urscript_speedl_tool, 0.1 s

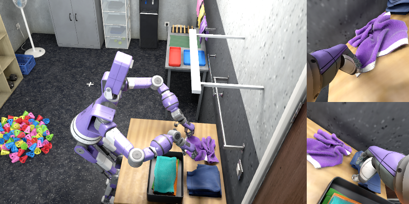R 271 1476 1155, 4 100 -1, 99 -4 -12, 38, tips 15 20 124, 21 74 125, 4 74 125, -12 74 122. L 313 1594 1437, 3 100 -1, -98 3 19, 0, tips 15 -37 126, 22 -53 126, 9 -51 126, -13 -47 122. Base. Camera 2391, 1 66 75, 100 -2 0

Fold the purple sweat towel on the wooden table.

speedl(in_tool([0.000, 0.000, 0.000, 0.00, 0.00, 0.00]), a=5) # right
rq_move(154) # right
set_thumb([0.000, 0.000, 0.000]) # right
set_index([0.000, 0.000, 0.000]) # right
set_middle([0.000, 0.000, 0.000]) # right
set_ring([0.000, 0.000, 0.000]) # right
speedl(in_tool([0.016, 0.013, -0.070, 0.08, 0.03, -0.09]), a=5) # left
rq_move(255) # left
set_thumb([0.000, 0.000, 0.000]) # left
set_index([0.000, 0.000, 0.000]) # left
set_middle([0.000, 0.000, 0.000]) # left
set_ring([0.000, 0.000, 0.000]) # left
set_base([0.000, 0.000, 0.00])
